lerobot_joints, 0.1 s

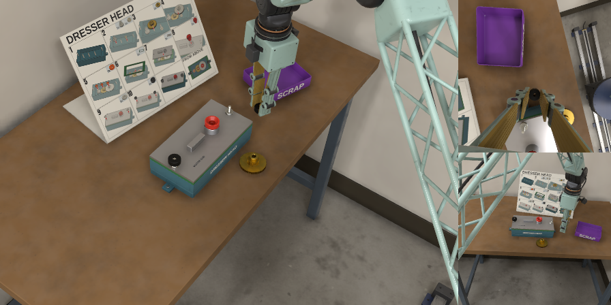R joints 34 52 82 1 46 -101, 786 -500 80, 0 1 -100, -92 40 0, 28. Torso joints 148. Camera 202 599 1249, 35 -57 -74, -81 -58 7
{"j1.pos": 33.7, "j2.pos": 52.4, "j3.pos": 82.2, "j4.pos": 0.9, "j5.pos": 45.8, "j6.pos": -100.7, "grip.pos": 16, "t1.pos": 148.2}

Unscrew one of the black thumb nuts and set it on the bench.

{"j1.pos": 34.0, "j2.pos": 53.9, "j3.pos": 83.0, "j4.pos": -0.1, "j5.pos": 42.9, "j6.pos": -100.4, "grip.pos": 10, "t1.pos": 148.3}
